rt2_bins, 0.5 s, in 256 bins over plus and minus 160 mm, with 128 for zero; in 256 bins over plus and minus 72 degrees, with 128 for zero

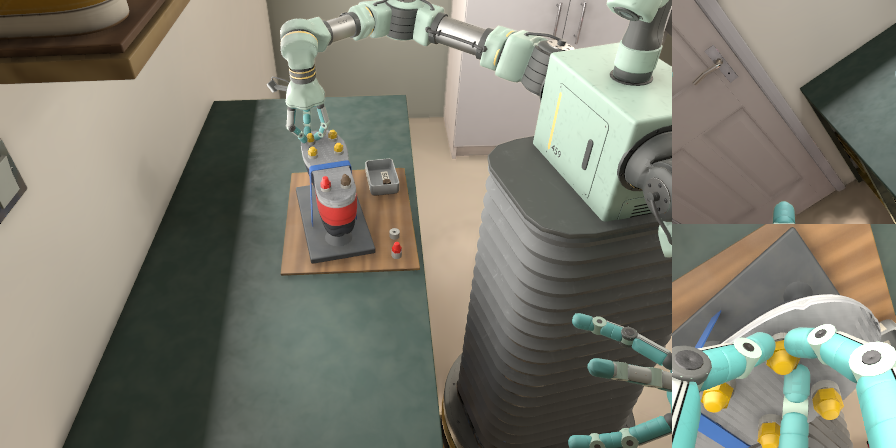R 554 -383 215, 0 0 -100, -94 -35 0, 15, tips 0 -15 147, 14 1 145, -8 15 146. L 360 476 370, 89 -45 -7, -45 -89 -2, 142, tips 0 82 147, 71 -41 147, -71 -41 147. Base. Camera 679 778 927, -11 -75 -65, -98 20 -6

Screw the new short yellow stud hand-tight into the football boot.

0 128 128 128 128 128 23 255 129 128 128 128 130 128 128 127 127 127 128 128 128 128 128 0 128 128 128 128 128 128 128 128 128 128 128 128
